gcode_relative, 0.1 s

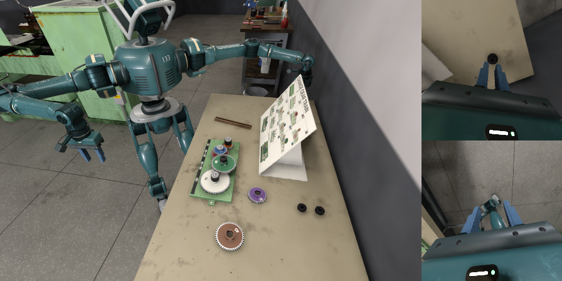R 310 -330 111, 0 0 -100, -52 -85 0, 50. L 283 746 70, 0 -1 -100, -20 98 -1, 15. Base. Camera 1025 -161 687, -68 32 -66, 44 90 -3

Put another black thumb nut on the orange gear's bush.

T2 G91 G1 X0.5 Y0.5 Z-0.5 A0.2 B-0.2 C0.0 S48.1
